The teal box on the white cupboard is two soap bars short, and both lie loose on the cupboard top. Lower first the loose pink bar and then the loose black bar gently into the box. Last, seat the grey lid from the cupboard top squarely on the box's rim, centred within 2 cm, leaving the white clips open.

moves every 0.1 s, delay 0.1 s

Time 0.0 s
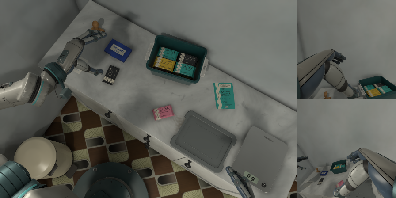C574 R545653239441555559564487576093t515490622i521603619m504605623r487605619l472601598e544689128 L470669336569566530486553416093t515510622i521397619m504395623r487394619l472398598e353684285

hold
Lm500501500
Li498500500m500515501r500508502l500502501
Li496500500m500539494r500536501l501519507
Li495500500m501557477r501558485l504543503
Lm502551466r503560464l508560482
Lm502529471r504538462l509548467
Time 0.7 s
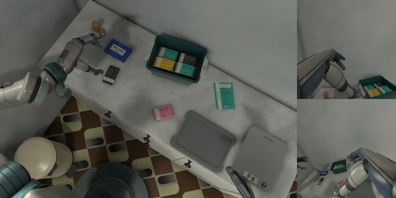C574 R545653239441555559564487576093t515490622i521603619m504605623r487605619l472601598e544689128 L470669336569566530486553416074t515510622i517397619m505445611r487442615l474430605e353684285

Lr503516473l506525473
Lm501503493r501504488
Lt500499500i500501500r500501494l502502494
L505505500t500488500i499511503
L513512501t500488500i499510503
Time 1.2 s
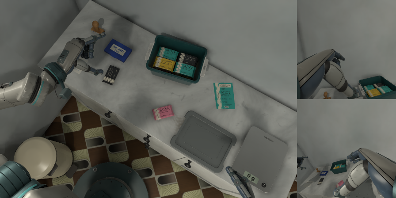C574 R545653239441555559564487576093t515490622i521603619m504605623r487605619l472601598e544689128 L470670336569566530486553416063t515509622i516398619m507464587r491468579l481467573e353684285

L524522501499499500500t500489500
L535532499497497501500t500498500i500501500l501500499
L540538494495496501500t501486500i501513502m500501498r500501497l501500498
L542542486494495501500t500497500i500504501m499500500r500500499l501500500
L538544478493493501500t501484499i501517501m500501499r500501498l501500499
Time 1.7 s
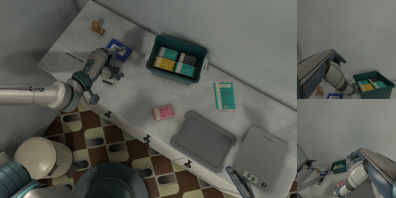C574 R545653239441555559564487576093t515490622i521603619m504605623r487605619l472601598e544689128 L486686334567568529489548413039t516492622i516413623m507464586r491469577l481468570e361668294

L531544472491492501500t499503500i499497500m500500501r500500501l501500501
L527546469490492501500e562478521
L525547471489491502500m500499501e566488517
L528548475487490502500e570496513
L531548480486489502500i500499500e570506508
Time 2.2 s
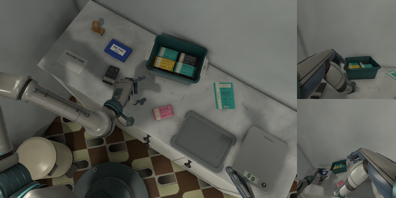C574 R545653239441555559564487576093t515490622i521603619m504605623r487605619l472601598e544689128 L502711319561575526502531405040t515493622i515412622m506464586r491469578l482468571e394651307

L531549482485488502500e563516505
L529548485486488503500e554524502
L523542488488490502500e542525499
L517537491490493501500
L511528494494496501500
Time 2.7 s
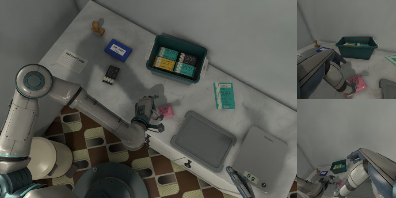C574 R545653239441555559564487576093t515490622i521603619m504605623r487605619l472601598e544689128 L517737310553583518522507403041t515494622i515411622m506464587r491469578l482468571e426660309

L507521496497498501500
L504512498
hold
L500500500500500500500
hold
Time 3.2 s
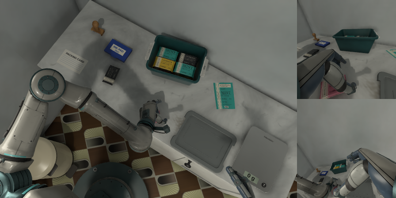C574 R545653239441555559564487576093t515490622i521603619m504605623r487605619l472601598e544689128 L520745308552584516526503403041t515494622i515411622m506464587r491469578l482468571e433666309

hold
L495499498
L487498494500501500500
L480499491
L476501489499501500500
L478503489499502500500
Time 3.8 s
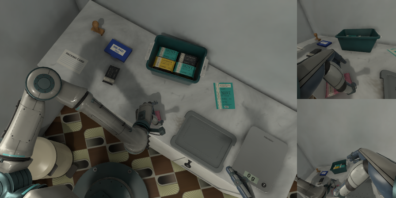C574 R545653239441554559564487576093t515490622i521603619m504605623r487605619l472601598e543689128 L516744307552584516525503403041t515494622i515411622m506464587r491469578l482468571e430664309

L483504492
L490503495
hold
hold
hold
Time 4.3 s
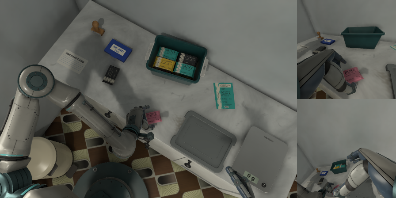C574 R545653239441554559564487576093t515490622i521603619m504605623r487605619l472601598e543689128 L507746302553584514523502403041t515494622i515411622m506464587r491469578l482468571e426663310

L500501500
L500504500
L500506500501500500500
L500506500
L500505500
L500505500
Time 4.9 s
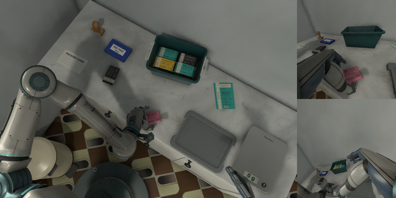C574 R545653239441555559564487576093t515490622i521603619m504605623r487605619l472601598e543689128 L507748302552584515523503403041t515494622i515411622m506464587r491469578l482468571e427664310

L500506500
L500506500500499500500
L500506500e500508501
L500505500e498506502
L500504500e501503500
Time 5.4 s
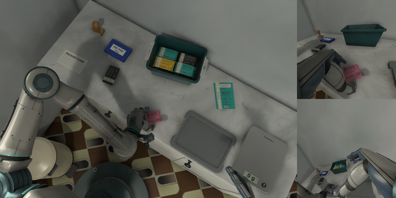C574 R545653239441555559564487576093t515490622i521603619m504605623r487605619l472601598e544689128 L507751302552584515524503403041t515494622i515411622m506464587r491469578l482468571e428667310

L500504500
L500505500
L500500500
Lt499501500
hold
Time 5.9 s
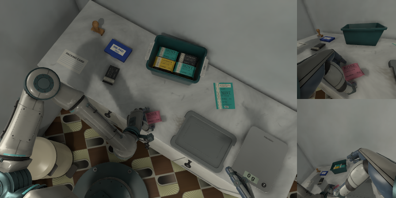C574 R545653239441555559564487576093t515490622i521603619m504605623r487605619l472601598e544689128 L507752302553584515524503403041t516493622i515411622m506464587r491469578l482468571e428668310

hold
hold
hold
L500501500
Lt500495500i500506501
L500502500t500489500i500512501
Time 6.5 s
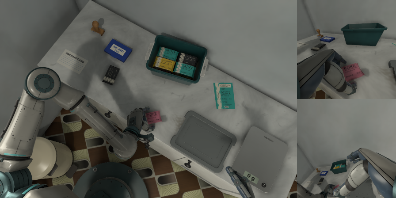C574 R545653239441555559564487576093t515490622i521603619m504605623r487605619l472601598e544689128 L507752302552584515524503403042t515494622i515411622m506464587r491469578l482468571e428667310

Li500512501
Li500510500
Lt499495500i500506500
Lt498504500i500495500r500500499
Lt499498499i501501500m500501498r500501497l501500498
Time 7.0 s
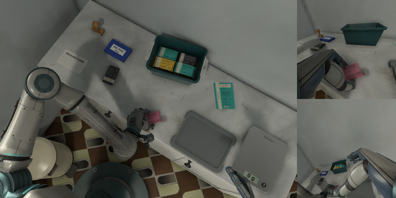C574 R545653239441555559564487576093t515490622i521603619m504605623r487605619l472601598e544689128 L507752302553584515524503403027t517486623i515424623m506463587r491469578l482468571e428668310

Lt499491498i501509499m500502496r500501496l502501496
Lt499486497i501516498m500502496r500501496
Lt499483497i501520497m500502496r500501496l502500496
Lt500481496m500502496r500501496l502500496
Li502518497m500501496r500501496l501501496
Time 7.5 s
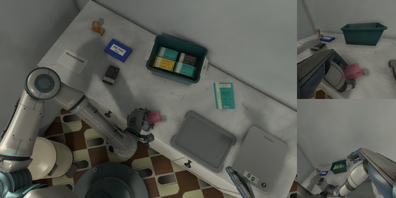C574 R545653239441554559564487576093t515490622i521603619m504605623r487605619l472601598e544689128 L507752302552584515524503403024t517485622i515425623m506466582r491470574l483469565e428668310

Lm500501496r500501496l501501496
Lm500501496r500501496l501500496
Lt499481496m500501496r500501496l501500497
L500499501t499482497i502517498m500501496r500501496
L502495503t499484497i502516498m500501496r500500496l500499498
L505489506t499485497i502515498m500500496r500500496
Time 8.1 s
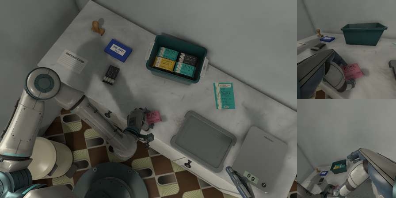C574 R545653239441555559564487576093t515490622i521603619m504605623r487605619l472601598e544689128 L507752303552584515524503403023t516484622i515425623m507468574r492472568l484470559e428668310

L508480511i502515498l500499499
L511472516t501487498i502514499m500500497r500500497
L516464522500501500500t502487498m500500498
L520460528500503500500
L523461533500506500500i501513498
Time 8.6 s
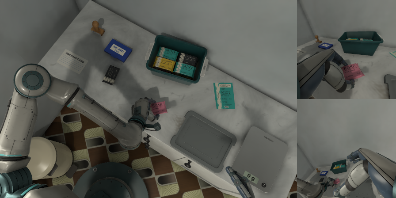C574 R545653239441555559564487576093t515490622i521603619m504605623r487605619l472601598e544689128 L513740310552584515523503403023t515484622i515424623m507468570r492472565l483469557e424662310

L525465536500509500500e486498502
L527472540500512499500
L529480544500514499500
L530489545500516500500
L529496544500518500500
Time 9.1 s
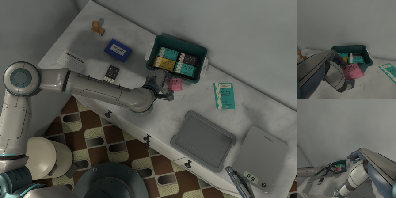C574 R545653239441555559564487576093t515490622i521603619m504605623r487605619l472601598e544689128 L529722333554584503502503400023t516484622i515425623m507468570r492472565l483469557e419660311

L526502538500517499500
L523505533500516499500
L519507527500514499500
L515509522501511499500
L510509515501507499500
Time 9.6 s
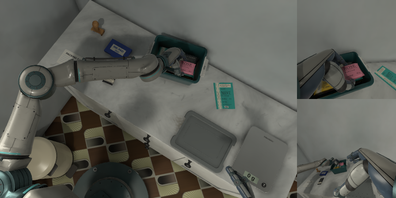C574 R545653239441555559564487576093t515490622i521603619m504605623r487605619l472601598e544689128 L541724349553584488475502403023t516484622i515425623m507468570r492472565l483469557e425667311

L506509509500503500500
L503506504500501500500t502488498i501512499
hold
hold
hold
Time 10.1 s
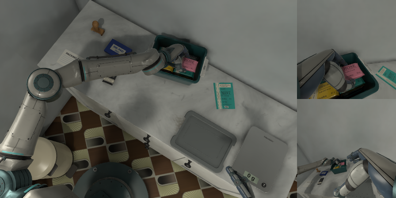C574 R545653239441555559564487576093t515490622i521603619m504605623r487605619l472601598e544689128 L544727354553584485468503405023t516485622i515424623m507468570r492472565l483469557e429671310

L500501500
L501503499
L501505498
L501505498
L501505498
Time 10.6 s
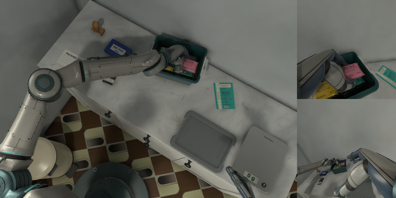C574 R545653239441555559564487576093t515490622i521603619m504605623r487605619l472601598e544689128 L544728354553584485468503405023t517485622i515424623m507468570r492472565l483469557e430672310

L501505499500499500500
L500506500
L500506500
L500506500
L500504500
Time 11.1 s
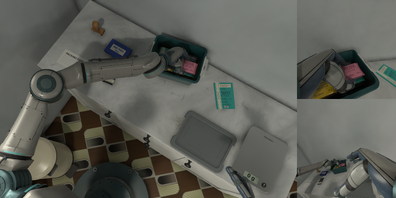C574 R545653239441555559564487576093t515490622i521603619m504605623r487605619l472601598e544689128 L545731353553584485469503405023t517485622i515424623m507468570r492472565l483469557e430673310

L500503500
L500504500e499505500
L499504500
L500500500
hold
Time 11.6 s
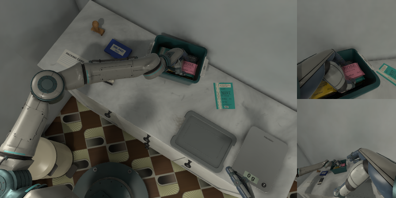C574 R545653239441555559564487576093t515490622i521603619m504605623r487605619l472601598e544689128 L545733353553584485469503405023t517484622i515424623m507468570r492472565l483469557e430675310

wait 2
L500500500
hold
Lt499488498
L500500501t500494500i501506500r500500499
L500499502t500501500i500499500r500501500
L500499502t500502500i500498500r499500500
Lt500504500i500496500r500499500
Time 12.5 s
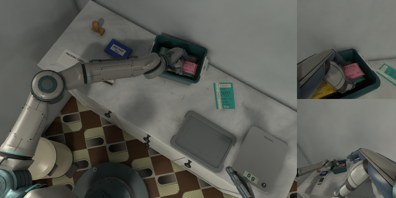C574 R545653239441555559564487576093t515490622i521603619m504605623r487605619l472601598e544689128 L545733354553584485469503405025t517485622i515424623m507468570r492472565l483469557e430674310

Lt500505500i500493500m500499505r500500503l500500503
Lt499504500m500498509r500499505l500500505
Lt498500500m500498509r500499505l500500509
L500495500i500499500m500497509r500499504l500500505
L500487500500498500500m500498507r500499503l500500506
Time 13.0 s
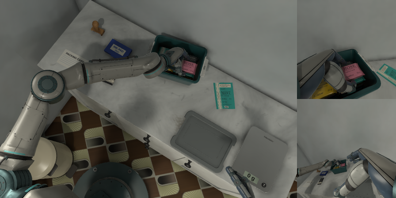C574 R545653239441555559564487576093t515490622i521603619m504605623r487605619l472601598e544689128 L545732354553584485469503405034t516490622i515416623m507466577r492471570l483469562e431674310

L500483500500492500500m500499506r499499503l500500505
L500485498500484500500m499499504r499499503
L499486497500479500500r500499503
L498487498500476500500t500502500i500498500r500499503l500499502
L491489498500475501500t500505500i500495499m500500501
